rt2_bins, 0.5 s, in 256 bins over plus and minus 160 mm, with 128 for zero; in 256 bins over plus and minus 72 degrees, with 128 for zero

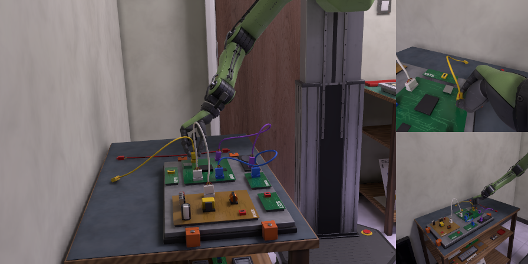R 388 -594 844, 44 1 -90, 1 -100 0, 4, tips 14 34 124, 16 61 125, 7 45 63, -10 43 56. Base. Camera 1671 -613 1271, -96 3 -27, 4 100 -5

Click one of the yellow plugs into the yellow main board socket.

0 129 126 128 127 133 127 255 128 126 129 128 130 129 128 128 128 128 128 128 128 128 128
